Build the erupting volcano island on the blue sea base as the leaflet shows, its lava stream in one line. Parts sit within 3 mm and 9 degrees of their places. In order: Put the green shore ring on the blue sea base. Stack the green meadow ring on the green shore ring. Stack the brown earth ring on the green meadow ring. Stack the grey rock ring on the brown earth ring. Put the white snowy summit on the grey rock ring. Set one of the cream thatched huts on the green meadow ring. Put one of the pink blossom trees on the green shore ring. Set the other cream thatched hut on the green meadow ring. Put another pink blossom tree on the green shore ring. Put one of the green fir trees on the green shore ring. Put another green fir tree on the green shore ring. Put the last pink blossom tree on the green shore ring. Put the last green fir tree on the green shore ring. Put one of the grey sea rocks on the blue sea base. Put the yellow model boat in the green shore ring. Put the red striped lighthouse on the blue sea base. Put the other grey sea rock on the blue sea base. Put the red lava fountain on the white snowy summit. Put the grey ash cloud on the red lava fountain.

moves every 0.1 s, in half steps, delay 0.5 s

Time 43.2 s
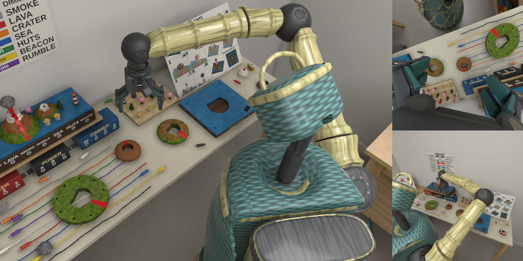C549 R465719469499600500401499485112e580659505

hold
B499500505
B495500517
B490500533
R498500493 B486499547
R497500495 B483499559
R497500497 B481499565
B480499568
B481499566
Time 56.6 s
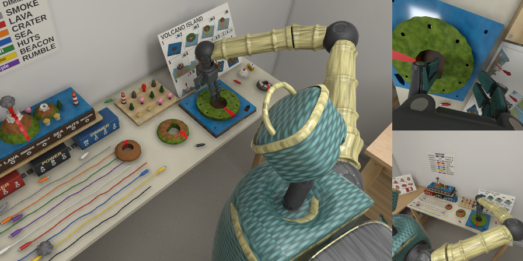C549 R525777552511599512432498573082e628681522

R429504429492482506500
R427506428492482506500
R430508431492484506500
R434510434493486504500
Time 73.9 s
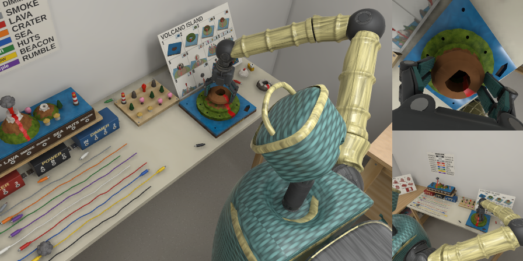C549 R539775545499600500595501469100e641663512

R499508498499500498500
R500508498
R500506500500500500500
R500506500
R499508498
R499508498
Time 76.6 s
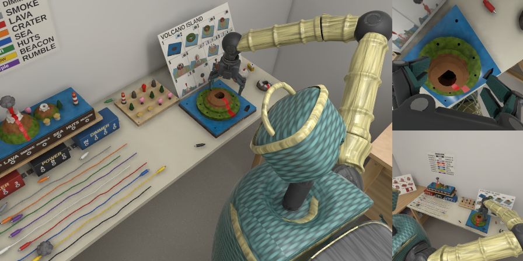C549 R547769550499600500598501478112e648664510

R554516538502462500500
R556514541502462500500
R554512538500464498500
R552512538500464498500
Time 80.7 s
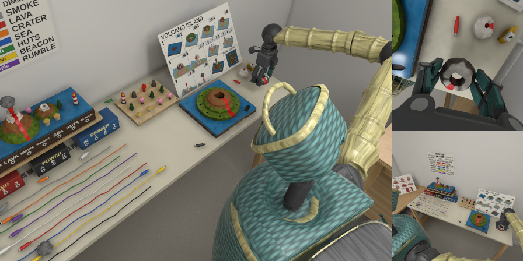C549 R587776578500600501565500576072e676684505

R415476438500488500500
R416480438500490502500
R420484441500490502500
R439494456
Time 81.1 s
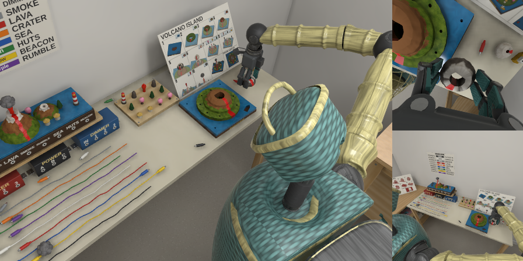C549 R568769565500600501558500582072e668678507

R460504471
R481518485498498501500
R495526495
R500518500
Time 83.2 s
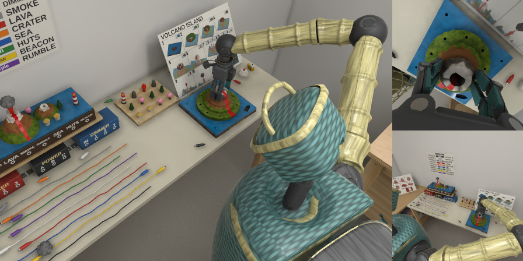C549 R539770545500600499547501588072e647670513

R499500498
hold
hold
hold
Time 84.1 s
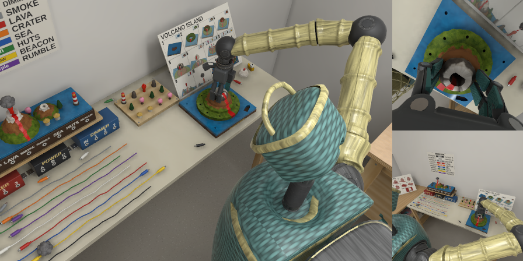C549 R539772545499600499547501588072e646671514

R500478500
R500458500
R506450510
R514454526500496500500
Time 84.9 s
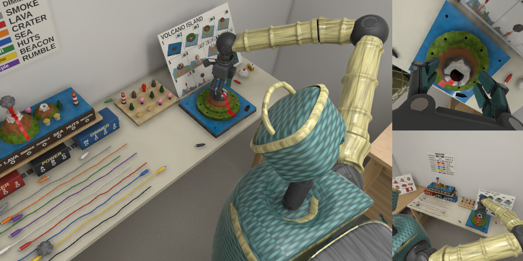C549 R539766546499600499547501588084e647669513

R530514555502462499500
R528514554502462500500
R530518555500464500500
R532518555500464500484
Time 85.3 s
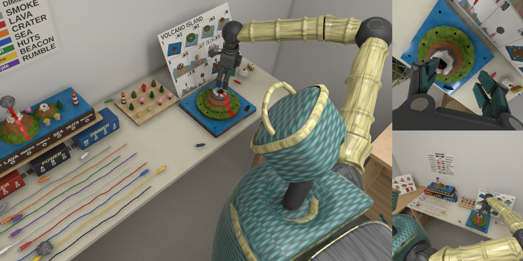C549 R546762558499600499531501595084e653672512

R530518555502464500500
R530518555502464499500
R528518554502464499500
R528518554502464500500
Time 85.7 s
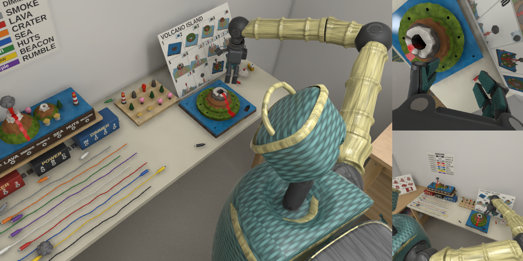C549 R552765569499600500506500600084e654676513

R528516552502464500500
R530518553502462500500
R530520555502462500500
R530524555500466500500
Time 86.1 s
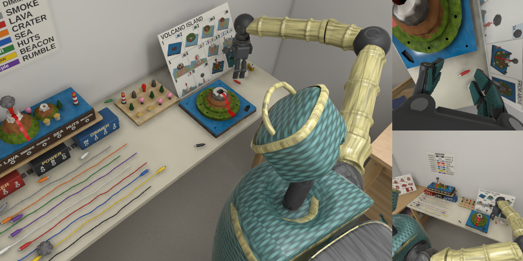C549 R560769581500600500478500598068e655681515

R526526552502474500500
R523530547502482500500
R516532529
R506530510502498499500
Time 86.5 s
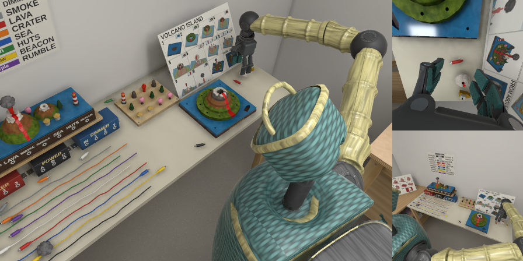C549 R567773593499600500451499587068e655686516

R500516500
R499502498
hold
hold
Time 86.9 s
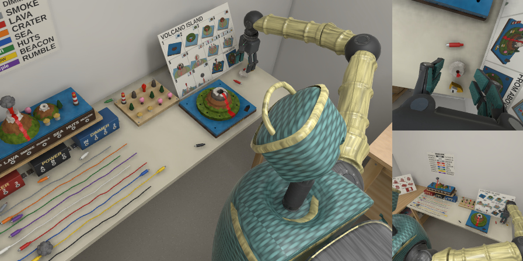C549 R573780604499600500437499577068e653691519

hold
hold
hold
R497496497
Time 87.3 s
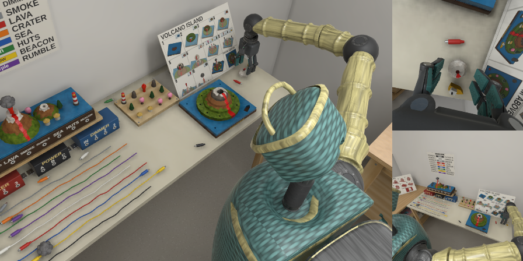C549 R573783604500600501436499577068e652693519

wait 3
R500510500
R500522498
R500528498
R500526500498498500500
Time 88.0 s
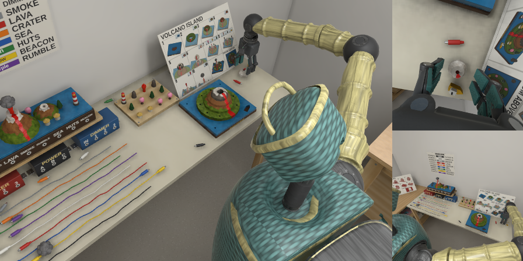C549 R573783604500600501436499577068e652693519

R498520500
R498514500
R499508498
R499502498502500500474
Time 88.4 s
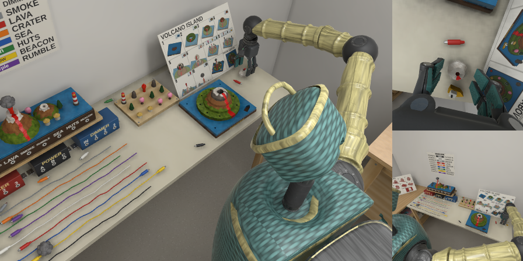C549 R573786604500600501436499577068e652694520

hold
hold
hold
hold
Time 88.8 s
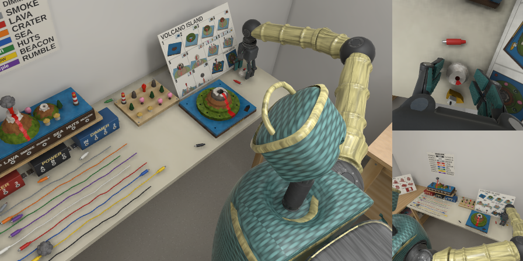C549 R573790604500600500436500577068e651696521

hold
R500498498500500500494
R499488496
R494474490500504500500
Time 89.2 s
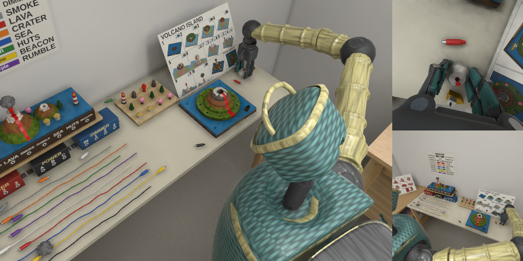C549 R573791604500600501436499577047e651696521

R484464471500514500500
R474460454500526500500
R472462448500540500500
R472464448498552500500
R472466446498556500500
R470466445498556500500
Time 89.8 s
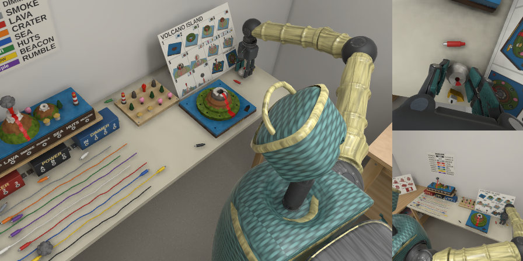C549 R572787603499600501438499578047e652695520

R470466445500556500500
R470466445500558500500
R470466445498556500500
R470466445498556500500
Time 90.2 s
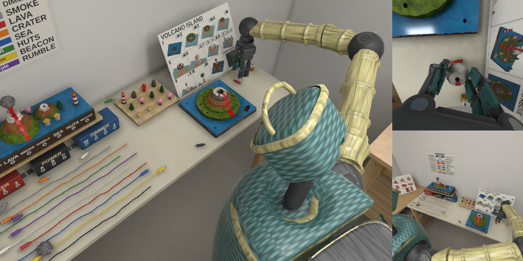C549 R566779592499600501467499594047e654688518

R470468445500556500500
R470468445500556500500
R470466447500556502500e496474491
R470468447498556501500
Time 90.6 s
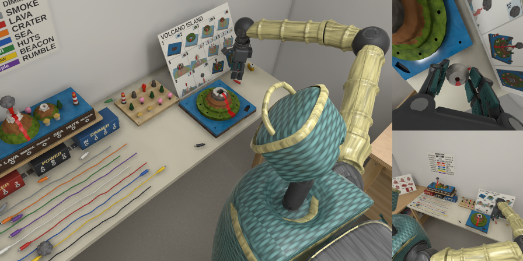C549 R558771578500600501515499599047e654680514

R470468445498556500500
R468468445500556500500
R467470440500556500500
R468476438498552500500
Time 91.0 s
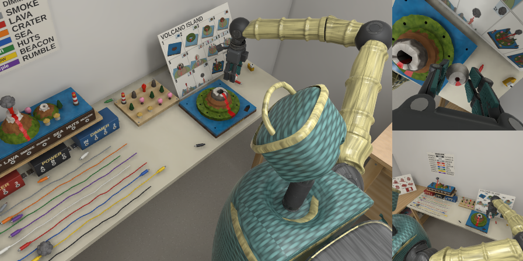C549 R552765568499600501550499586047e654674513

R470490445498534500500
R476508457500518500500
R486522474
R494528490
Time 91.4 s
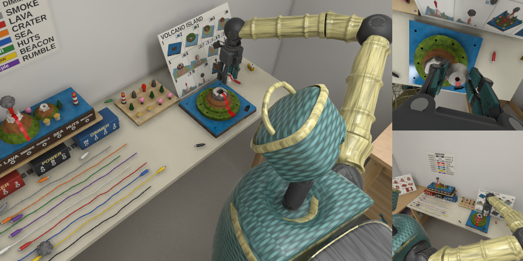C549 R545758556499600501582500557047e651667510

R500520498
hold
hold
hold
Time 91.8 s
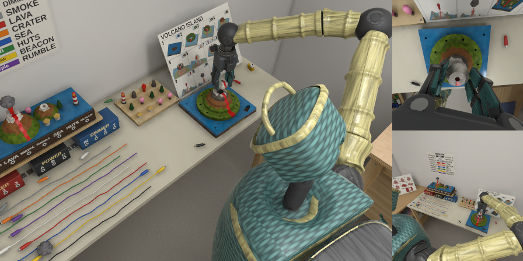C549 R539758545500600501593500537047e647660508

R498504500498500500500
R498510500496500501500
R498512500
R500512500
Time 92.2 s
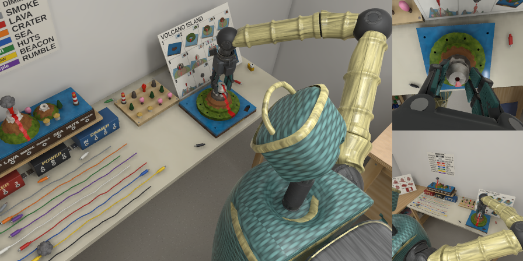C549 R539761545499600501593500537047e646661509

R500510500
R500508500
R500506498
R500504498
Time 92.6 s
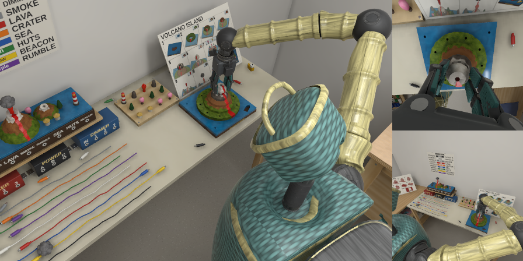C549 R539763545499600499593501537047e646662510

hold
hold
hold
R498500500
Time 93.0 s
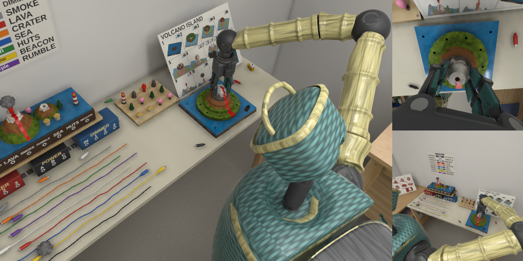C549 R539765545499600499593502537047e646663510

R498500500500500500513
R500500500
hold
R500500500
R498496500
R498480500
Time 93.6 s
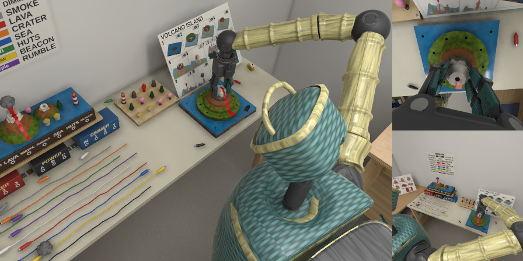C549 R539766545499600499593502537047e645664511

R497460497
R489450495
R473454491
R443470482500504500500
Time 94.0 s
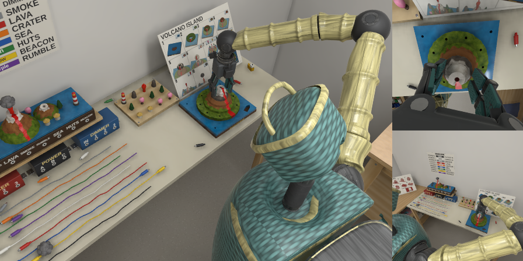C549 R539766545499600499593502537060e645664511

R416490473500508500500
R404508470500510498500
R403518468500510498500
R403522468502512500500
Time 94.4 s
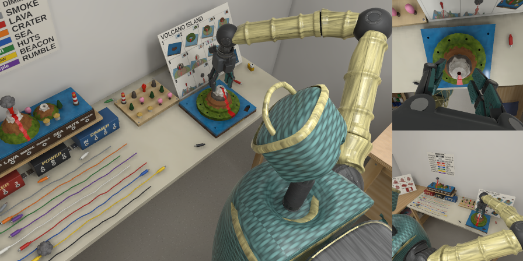C549 R536756544499600499593502537060e645660509

R405526468501512502478
R404526470501512502500
R402526470500512500500
R402526470500512500500
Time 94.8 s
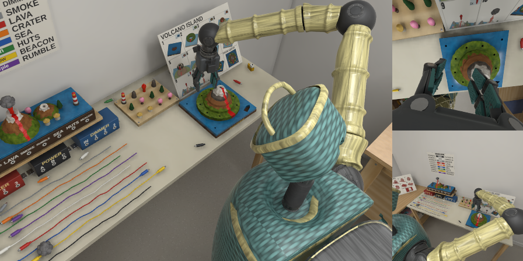C549 R519756539500600499595501532060e631656510

R403526468501512502500
R405526468501512502500
R404526470502512500500
R406530471502512500500
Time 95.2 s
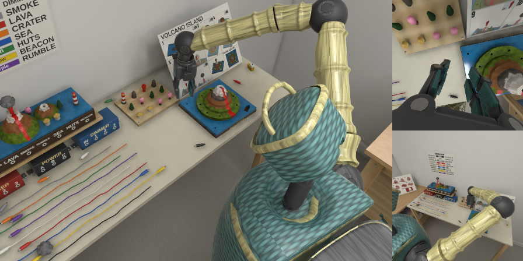C549 R495762532500600500598500522038e603656512

R408530471501510502500
R424532475500508502500
R445530482
R471532491
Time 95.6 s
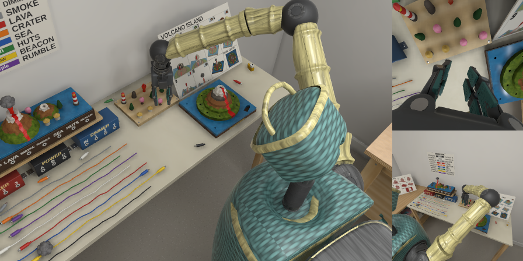C549 R477767527500600500599500514038e586658511

R492528498
R500518500
hold
hold
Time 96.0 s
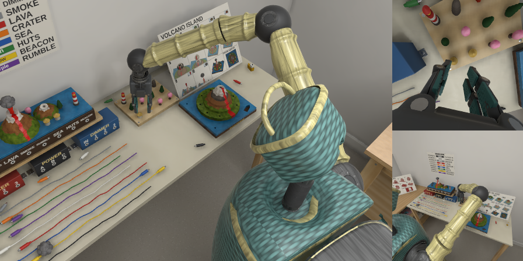C549 R458774521500600500600500507038e567663508

hold
hold
hold
R502500500
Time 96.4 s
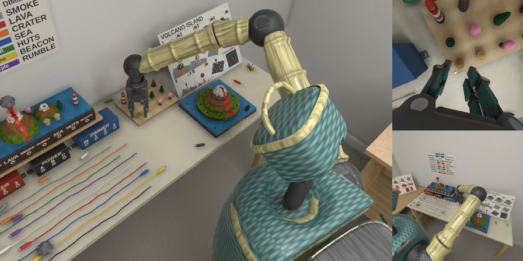C549 R456779521500600500600500507038e562667508

hold
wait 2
R500512498
R500526498502500500500
R500532500
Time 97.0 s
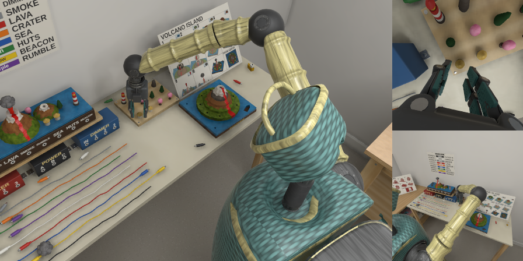C549 R456779521499600500600501507038e562667508

R498530500
R500524500
R500516500
R500508500
